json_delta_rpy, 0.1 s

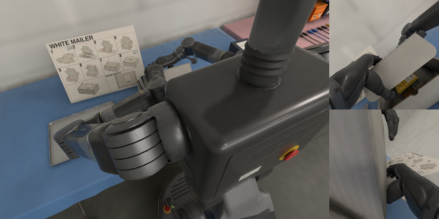R 562 -20 809, 1 47 -88, 2 88 47, 80, tips 15 -1 125, 21 94 125, 4 94 125, -12 95 121, -28 96 107. L 440 28 909, 50 -12 -86, -83 21 -51, 96, tips 16 8 122, 21 -105 124, 4 -105 126, -13 -106 121, -28 -104 103. Base. Camera -146 228 1454, 59 -22 -77, -41 -91 -6

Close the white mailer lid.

{"left": {"position": {"x": -0.6, "y": -0.1, "z": -4.1}, "rotation": {"roll": 0.3, "pitch": 1.6, "yaw": 0.0}, "thumb": {"thumb_x": 0.3, "thumb_y": 5.1, "thumb_z": -1.1}, "index": {"index_x": -0.6, "index_y": 4.0, "index_z": 0.1}, "middle": {"middle_x": 0.0, "middle_y": 5.1, "middle_z": -0.5}, "ring": {"ring_x": 0.0, "ring_y": 5.4, "ring_z": 0.0}, "little": {"little_x": 0.1, "little_y": 4.1, "little_z": 2.0}}}
